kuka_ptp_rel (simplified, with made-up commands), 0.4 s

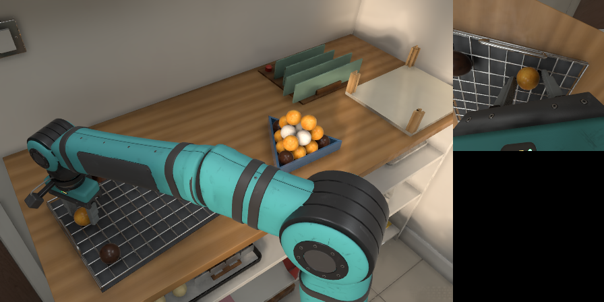R joints -31 5 100 0 74 85, 615 331 41, 0 0 -100, 81 58 0, 53. Camera -27 336 781, 62 -38 -69, -51 -86 2

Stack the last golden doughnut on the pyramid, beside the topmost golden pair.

PTP_REL {A1 0.01, A2 -0.03, A3 0.06, A4 0.00, A5 -0.02, A6 -0.01}
GRIP(41.7)
